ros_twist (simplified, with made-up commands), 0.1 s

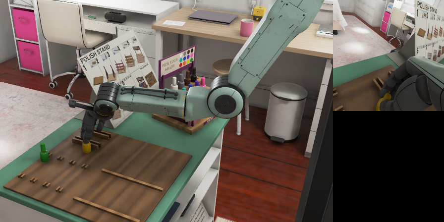R 670 -254 69, 31 1 -95, 5 -100 0, 7, tips 19 42 148, 31 67 150, 8 68 150, -13 48 78. Base. Camera 480 900 803, -6 -87 -48, -100 6 2

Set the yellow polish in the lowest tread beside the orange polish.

twist: {linear: {x: 0.001, y: 0.000, z: 0.038}, angular: {x: 0.00, y: 0.00, z: 0.00}}
gripper: {position: 0.000}
thumb: {thumb_x: 0.000, thumb_y: 0.000, thumb_z: 0.000}
index: {index_x: 0.006, index_y: -0.011, index_z: -0.007}
middle: {middle_x: 0.003, middle_y: -0.013, middle_z: 0.002}
ring: {ring_x: 0.000, ring_y: 0.001, ring_z: -0.019}
cmd_vel: {linear: {x: 0.000, y: 0.000}, angular: {z: 0.00}}
